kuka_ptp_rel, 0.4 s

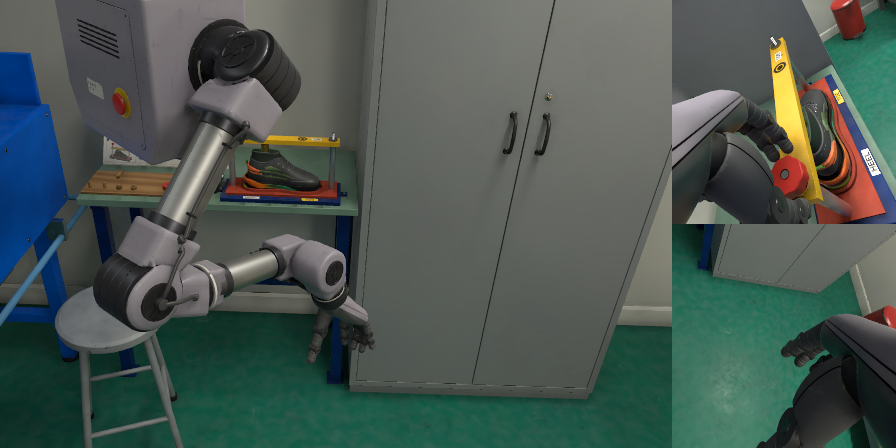R joints -50 6 130 0 -60 0, 143 -299 883, -28 -9 -96, 96 6 -29, 96, tips 15 -12 123, 26 105 124, 5 106 125, -16 106 122, -40 102 103. L joints 14 45 82 68 -69 -41, 510 505 991, 0 -1 -100, -84 54 -1, 46, tips 16 -16 124, 23 -77 125, 5 -78 125, -11 -41 64, -27 -38 59. Torso joints 599. Base. Camera -503 -903 1691, 63 59 -51, 70 -71 4

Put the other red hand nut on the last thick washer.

R: PTP_REL {A1 0.08, A2 -0.26, A3 -0.03, A4 -0.05, A5 -0.04, A6 -0.21}
L: PTP_REL {A1 -0.13, A2 1.95, A3 2.93, A4 0.51, A5 -1.28, A6 3.02}
L: GRIP(46.1)
L: SET_index({index_x 0.2, index_y -1.1, index_z 0.0})
L: SET_middle({middle_x 0.0, middle_y 0.4, middle_z 0.0})
L: SET_ring({ring_x 0.1, ring_y 0.4, ring_z 1.0})
